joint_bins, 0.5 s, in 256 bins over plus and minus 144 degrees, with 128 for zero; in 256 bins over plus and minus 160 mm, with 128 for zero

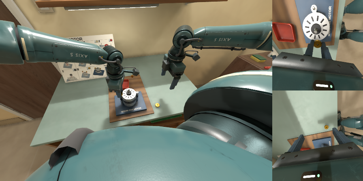R joints -12 102 11 128 -82 82 -33, 324 -358 172, 0 -1 -100, -96 29 0, 97. L joints 112 -11 -119 82 -60 63 134, 400 -112 128, 0 0 -100, -82 58 0, 25. Torso joints 402. Base. Head -29 50. Camera 97 -38 506, 56 -32 -76, -49 -87 0

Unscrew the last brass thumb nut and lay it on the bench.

128 128 128 128 128 128 128 225 129 127 127 128 130 127 140 34 128 128 128 128 128 128
